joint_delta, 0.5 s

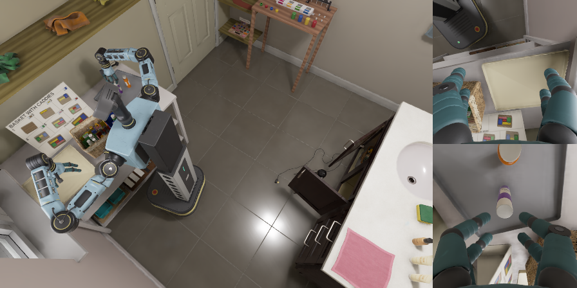R joints 101 63 -108 75 -74 78 31, 536 -401 920, 6 16 -98, -93 36 0, 41, tips 18 -29 131, 19 29 131, -19 29 131, -19 -28 131. L joints 133 88 -114 131 -77 100 105, 346 314 1022, 4 -3 -100, 50 87 0, 112, tips 19 66 131, 19 -66 131, -19 -66 131, -19 66 131. Torso joints 662. Base. Camera -587 424 2210, 17 -41 -90, -94 -33 -3

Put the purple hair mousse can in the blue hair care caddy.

R472497496496498469495468t500510500i500487498m500487498r500513498 Li500500500m500500500r500500500 B500500500
